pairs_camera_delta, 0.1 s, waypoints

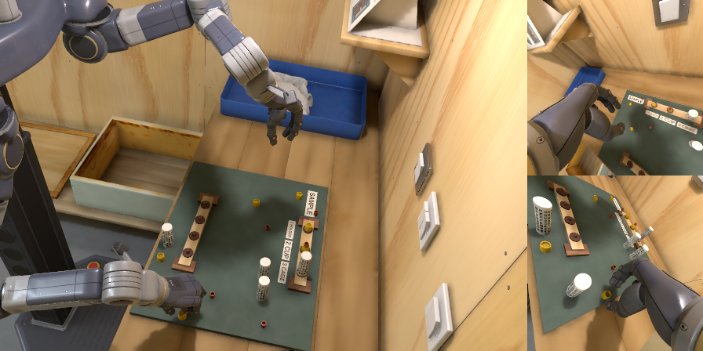R -184 290 1013, -10 70 71, 84 -33 44, 29, tips 15 25 124, 24 68 125, 7 69 125, -10 40 66, -21 39 59. L 40 -87 1028, -10 76 64, -75 37 -55, 28, tips 15 -25 124, 24 -68 125, 6 -69 125, -10 -40 66, -22 -39 60. Base. Camera 996, 10 -70 -71

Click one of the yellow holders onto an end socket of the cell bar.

R: position x=+0 y=+18 z=+18 rotation rx=-0.1 ry=+0.1 rz=+0.1 grip=+1 thumb thumb_x=+0 thumb_y=+0 thumb_z=+0 index index_x=+0 index_y=+0 index_z=+0 middle middle_x=+0 middle_y=+0 middle_z=+0 ring ring_x=+0 ring_y=+0 ring_z=+1 little little_x=+0 little_y=+0 little_z=+1 | L: position x=+1 y=+1 z=-1 rotation rx=+0.0 ry=+0.0 rz=-0.1 grip=+1 thumb thumb_x=+0 thumb_y=+0 thumb_z=+0 index index_x=+0 index_y=+0 index_z=+0 middle middle_x=+0 middle_y=-1 middle_z=+0 ring ring_x=+0 ring_y=+0 ring_z=+1 little little_x=+1 little_y=+0 little_z=+0 | base forward=+0 left=+0 turn_left=+0.0
